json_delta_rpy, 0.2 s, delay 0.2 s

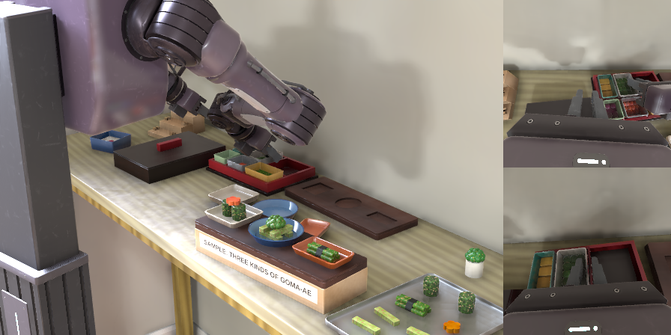R 588 27 45, 70 -7 -71, -16 -99 -6, 17. L 559 196 117, 71 -25 -66, -34 -94 0, 17. Base. Camera -832 -1171 733, 70 62 -36, 66 -75 -3

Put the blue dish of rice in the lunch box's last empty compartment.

{"right": {"position": {"x": -8.2, "y": -1.1, "z": 12.0}, "rotation": {"roll": -0.1, "pitch": 0.1, "yaw": 0.5}}, "left": {"position": {"x": -10.0, "y": 19.3, "z": -1.9}, "rotation": {"roll": 0.7, "pitch": 0.2, "yaw": 2.5}}}
